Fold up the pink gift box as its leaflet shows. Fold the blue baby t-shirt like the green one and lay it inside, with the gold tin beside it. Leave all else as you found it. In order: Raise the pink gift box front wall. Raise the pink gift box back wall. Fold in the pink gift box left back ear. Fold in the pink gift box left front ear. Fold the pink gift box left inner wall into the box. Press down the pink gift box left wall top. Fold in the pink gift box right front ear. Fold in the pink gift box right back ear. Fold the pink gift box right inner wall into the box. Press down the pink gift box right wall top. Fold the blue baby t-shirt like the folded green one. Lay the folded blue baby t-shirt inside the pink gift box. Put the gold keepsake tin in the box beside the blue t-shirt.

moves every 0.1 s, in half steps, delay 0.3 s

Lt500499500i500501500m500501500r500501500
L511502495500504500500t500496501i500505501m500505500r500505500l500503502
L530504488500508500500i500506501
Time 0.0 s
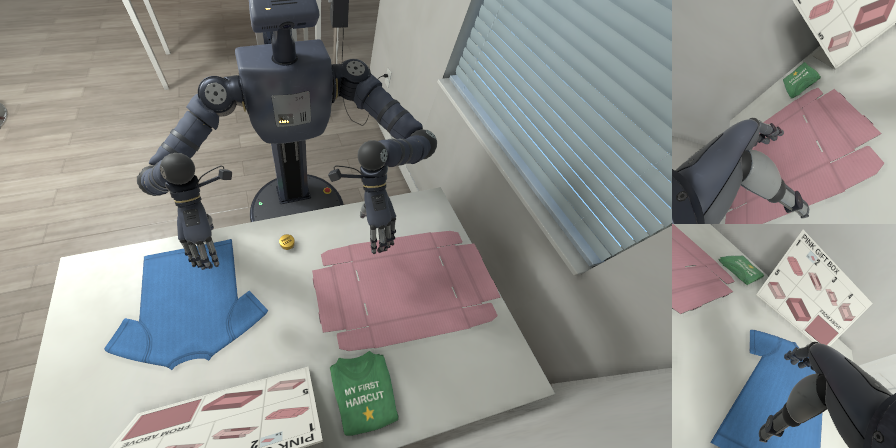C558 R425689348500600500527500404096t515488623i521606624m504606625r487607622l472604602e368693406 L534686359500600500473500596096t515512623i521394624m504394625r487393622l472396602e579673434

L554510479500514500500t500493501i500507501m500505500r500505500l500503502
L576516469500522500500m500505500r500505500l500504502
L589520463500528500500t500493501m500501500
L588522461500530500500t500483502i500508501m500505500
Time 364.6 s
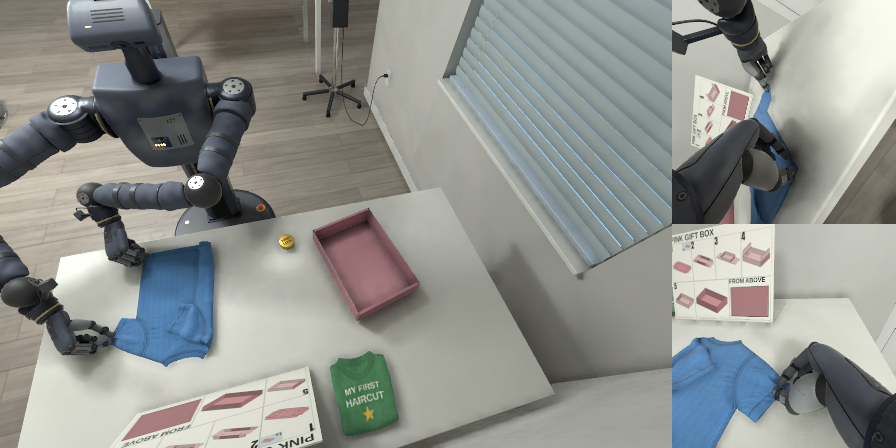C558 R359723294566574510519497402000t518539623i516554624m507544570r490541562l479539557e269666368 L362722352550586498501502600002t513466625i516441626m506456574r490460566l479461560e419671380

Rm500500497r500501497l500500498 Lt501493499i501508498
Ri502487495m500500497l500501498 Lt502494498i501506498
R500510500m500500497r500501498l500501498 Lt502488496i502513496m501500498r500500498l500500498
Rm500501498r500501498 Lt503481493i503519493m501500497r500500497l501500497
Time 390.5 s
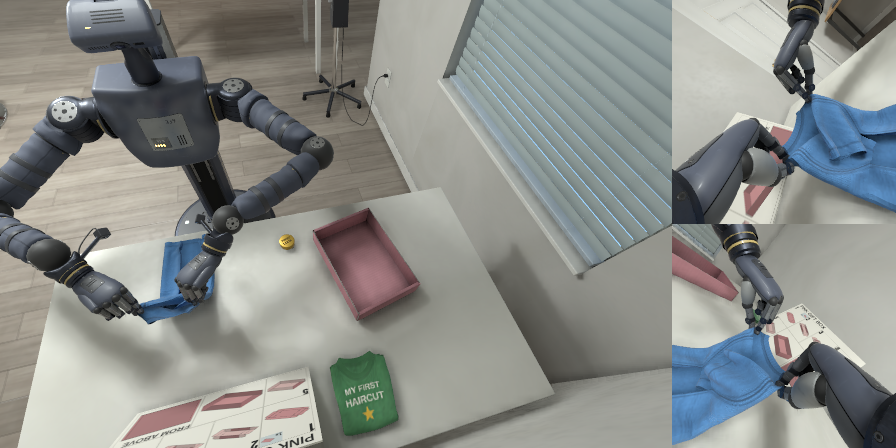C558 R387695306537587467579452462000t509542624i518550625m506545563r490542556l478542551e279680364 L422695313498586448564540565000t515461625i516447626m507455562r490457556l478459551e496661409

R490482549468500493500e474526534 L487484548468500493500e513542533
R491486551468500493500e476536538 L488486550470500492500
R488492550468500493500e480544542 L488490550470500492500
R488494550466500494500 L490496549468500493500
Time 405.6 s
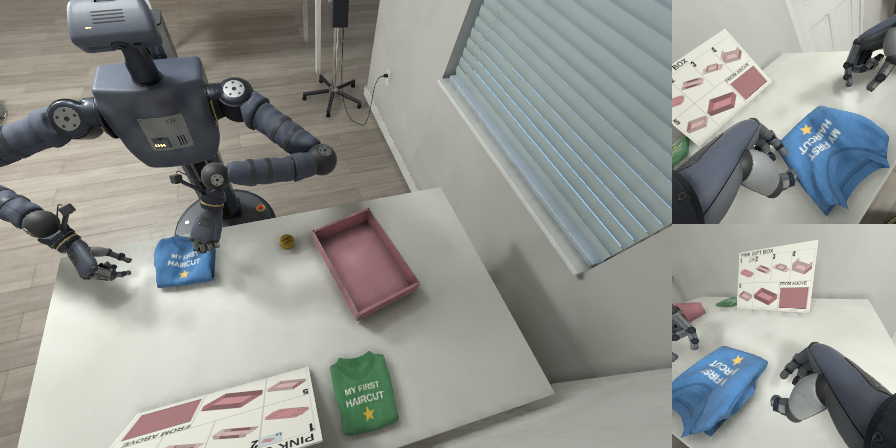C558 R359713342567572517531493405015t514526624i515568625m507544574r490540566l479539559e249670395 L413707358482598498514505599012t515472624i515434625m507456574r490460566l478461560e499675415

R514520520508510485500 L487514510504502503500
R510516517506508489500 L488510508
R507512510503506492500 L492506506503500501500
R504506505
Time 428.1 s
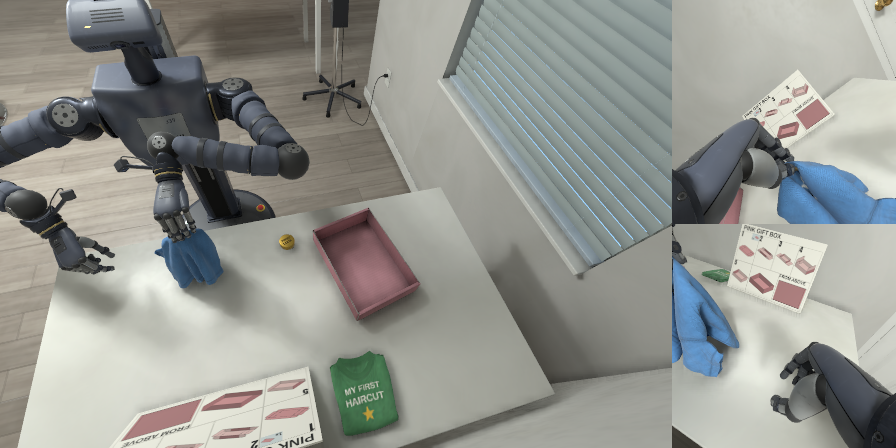C558 R352704341541591512534497406015t514526624i515568625m507544574r490540566l479539559e250668392 L410672346510590457479544587000t515463625i521449626m503452625r488453622l472451609e479653393

L545478516493498499500e537492538
L537484514
L524488509497498499500
L511494504
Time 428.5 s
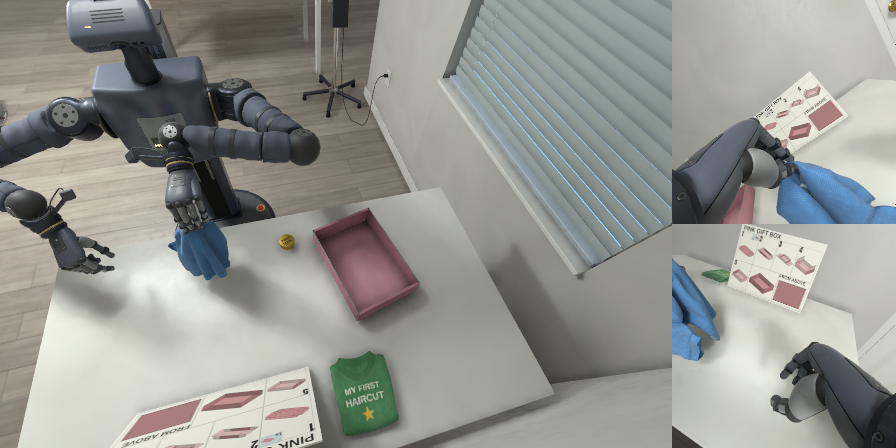C558 R352703341541591512534497406015t514526624i515568625m507544574r490540566l479539559e250668392 L417667348512588454478547585000t515463625i521449626m503452625r488453622l472451609e486647399

L503498501
hold
hold
hold
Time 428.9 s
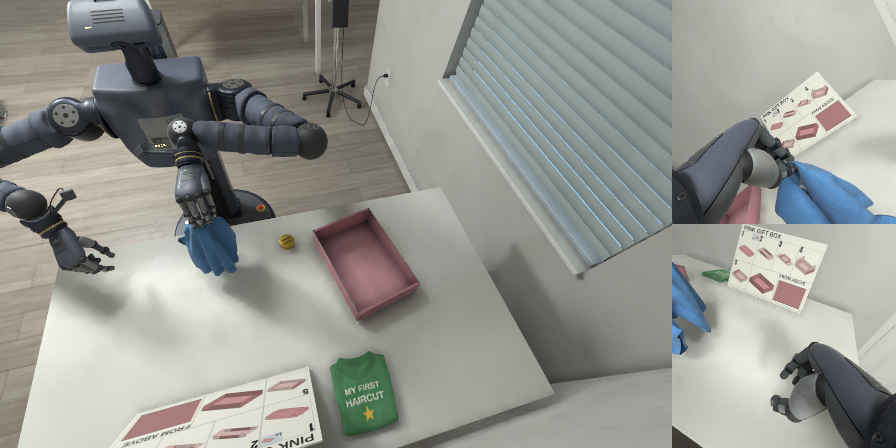C558 R352703341541591512534497406015t514526624i515568625m507544574r490540566l479539559e250668392 L423664350513587452477550584000t515463625i521449626m503452625r488453622l472451609e491646404

L500500500
hold
hold
hold
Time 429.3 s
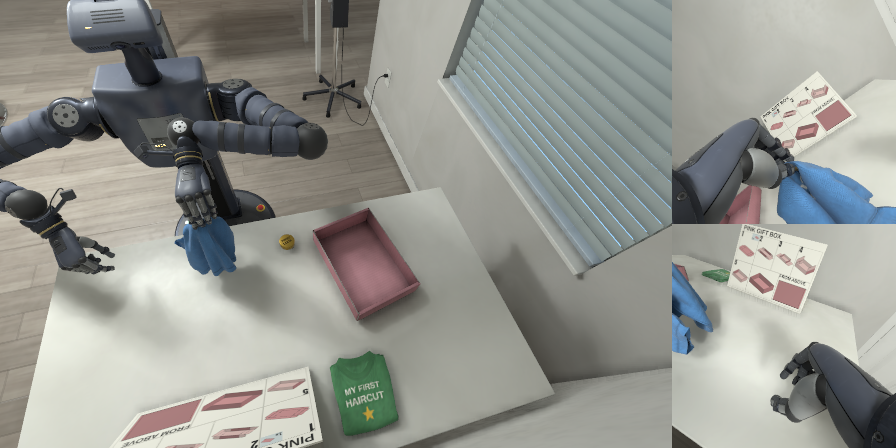C558 R352703341541591512534497406015t514526624i515568625m507544574r490540566l479539559e250668392 L423664350513587452477550584000t515463625i521449626m503452625r488453622l472451609e491646404

hold
hold
L489500501503500501500
L476502500505500502500
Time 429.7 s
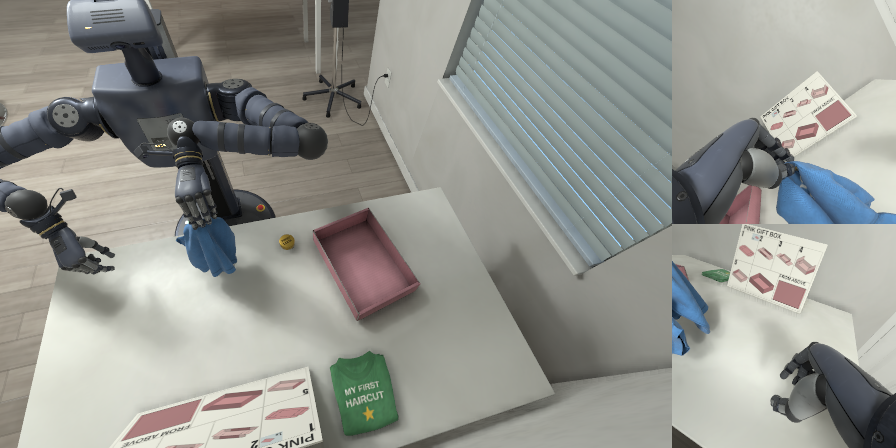C558 R352703341541591512534497406015t514526624i515568625m507544574r490540566l479539559e250668392 L423664350513587452477550584000t515463625i521449626m503452625r488453622l472451609e491646404

L460506499508502503500e470478474
L451508499511502504500e463464473
L450512497512502503500e459464473
L453514493515502504500e459464477
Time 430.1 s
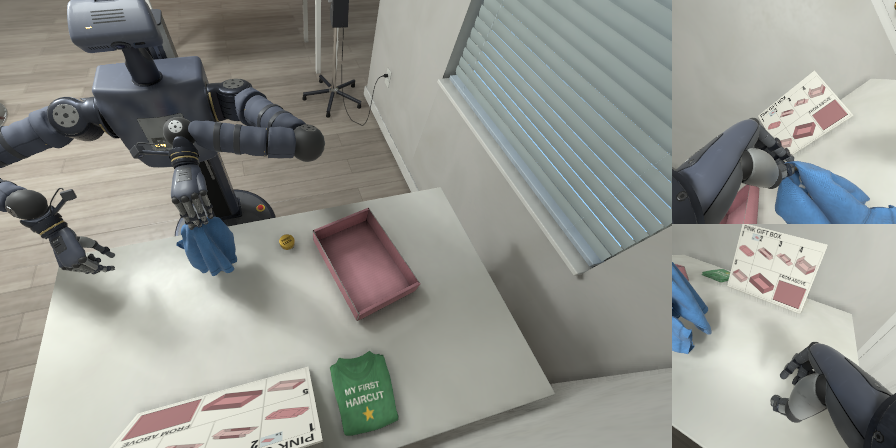C558 R353703341541591512534497406015t514526624i515568625m507544574r490540566l479539559e250668392 L420665350512588454477547585000t515463625i521449626m503452625r488453622l472451609e489645402

L461516492515500504500e466466483
L467518491513500505500e473472489
L474522488511502504500e480488490
L480526485510502502500
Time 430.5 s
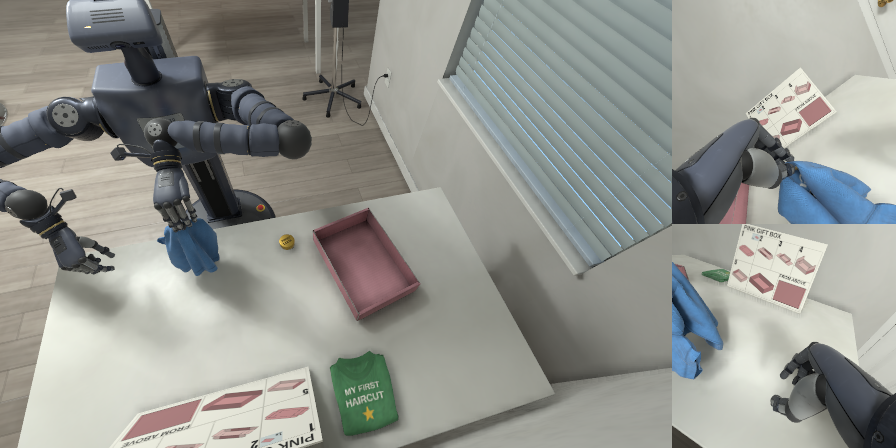C558 R352704341541591512534497406015t514526624i515568625m507544574r490540566l479539559e250668392 L410667350510592462477539589000t515463625i521450626m503452625r488453622l472451609e481638397

L483532482510500502500
L485534478510500502500
L488536475508500503500
L491536476509500505500
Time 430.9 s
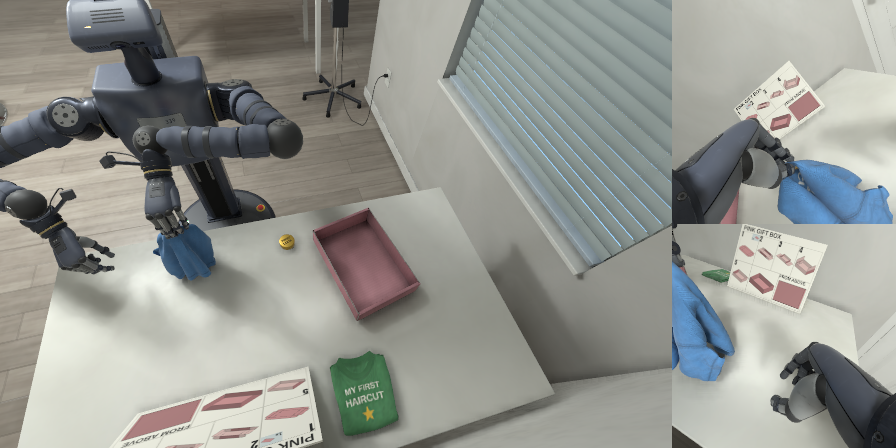C558 R352703341541591512534497406015t514526624i515568625m507544574r490540566l479539559e250668392 L404673347507595471477530593000t515463625i521450626m503452625r488453622l472451609e476635394

L498534477511500504500
L501532478511500504500
L502532475510500502500
L503532474511500504500
